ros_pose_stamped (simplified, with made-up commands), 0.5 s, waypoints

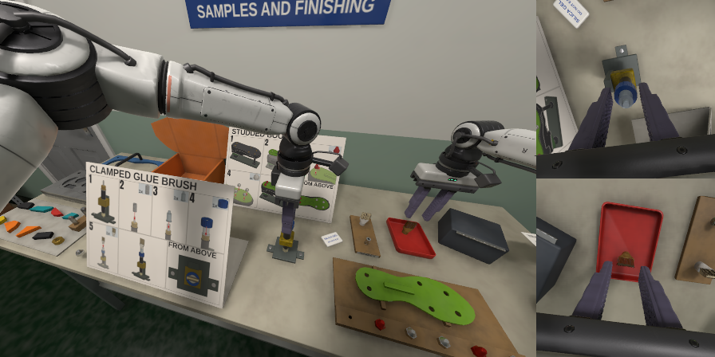R 588 -400 93, 0 0 -100, 12 99 0, 38. L 468 -4 142, 0 0 -100, -99 16 0, 38. Base. Camera 156 11 511, 80 10 -60, 13 -99 0
right_pose: {position: {x: 0.5884, y: -0.4004, z: 0.0933}, orientation: {x: 0.060, y: 0.998, z: 0.001, w: 0.001}}
right_gripper: {position: 0.0379}
left_pose: {position: {x: 0.4677, y: -0.0037, z: 0.1424}, orientation: {x: 0.649, y: -0.761, z: 0.001, w: 0.002}}
left_gripper: {position: 0.0380}
base: {forward: 0.0000, left: 0.0000, turn_left: 0.000}

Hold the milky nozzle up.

right_pose: {position: {x: 0.5884, y: -0.4003, z: 0.0933}, orientation: {x: 0.060, y: 0.998, z: 0.001, w: 0.000}}
left_pose: {position: {x: 0.4668, y: -0.0039, z: 0.1620}, orientation: {x: 0.649, y: -0.761, z: 0.001, w: 0.002}}
left_gripper: {position: 0.0460}
base: {forward: -0.0001, left: 0.0000, turn_left: 0.000}
